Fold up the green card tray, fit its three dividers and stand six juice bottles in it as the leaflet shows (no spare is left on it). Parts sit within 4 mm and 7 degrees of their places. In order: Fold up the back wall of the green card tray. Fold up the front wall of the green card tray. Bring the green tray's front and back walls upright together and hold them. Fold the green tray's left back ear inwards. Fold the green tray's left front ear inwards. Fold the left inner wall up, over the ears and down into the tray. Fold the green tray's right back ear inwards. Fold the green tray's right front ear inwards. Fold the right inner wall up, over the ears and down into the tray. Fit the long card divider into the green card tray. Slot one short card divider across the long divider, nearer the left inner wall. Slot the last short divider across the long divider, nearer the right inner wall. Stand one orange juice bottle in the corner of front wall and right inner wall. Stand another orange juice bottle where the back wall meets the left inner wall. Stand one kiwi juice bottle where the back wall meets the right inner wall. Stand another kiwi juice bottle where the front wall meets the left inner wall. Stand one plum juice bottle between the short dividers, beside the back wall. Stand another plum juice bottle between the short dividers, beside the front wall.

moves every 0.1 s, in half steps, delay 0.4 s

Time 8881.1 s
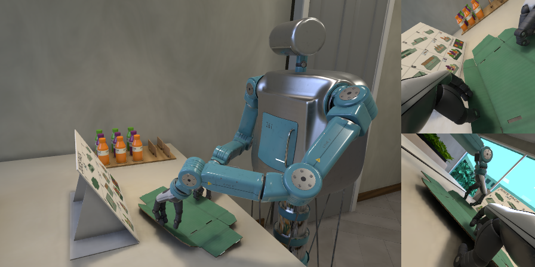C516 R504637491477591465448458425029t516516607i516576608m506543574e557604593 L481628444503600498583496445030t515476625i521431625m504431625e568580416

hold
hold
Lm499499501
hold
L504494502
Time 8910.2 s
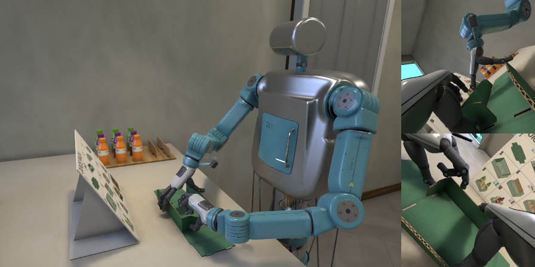C516 R489632482514599509417517446096t515463606i521629608m504630608e520595560 L492627453448571547552571452044t514494618i515415620m506456574e598600420

L547500474500510500500t500497500e535498471
Ri500499500 L571500462500514500500e553496462
L584500457500520500500t501499502e556494459
Ri500498501 L587500456502524501500t501500502e550490463
Rt503509507 L588500459503526499500t501501502
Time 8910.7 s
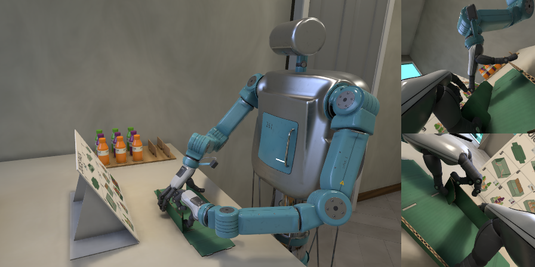C516 R489632482514599509417517446096t515463606i521631607m504630608e520595560 L487626457449571549551571451043t514493616i515414619m506456574e592600423

L585498464501524498500
L581500487500520500500
L574502508500516500500
L567502522501514498500
L555500530501512498500
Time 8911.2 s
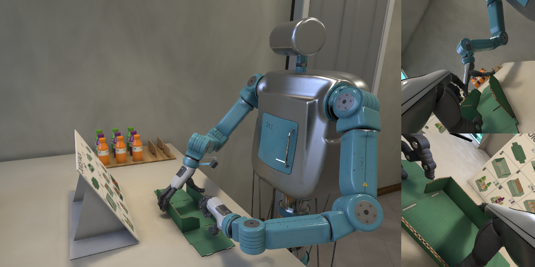C516 R489632482514599510417517447096t515463606i521630607m504630608e520595560 L511626446459571558541571442042t515492618i515414619m506456574e605598413

Rt504509507 L526500538
L498500544500504500500
L479498546
L469498540e473508509
L460502518
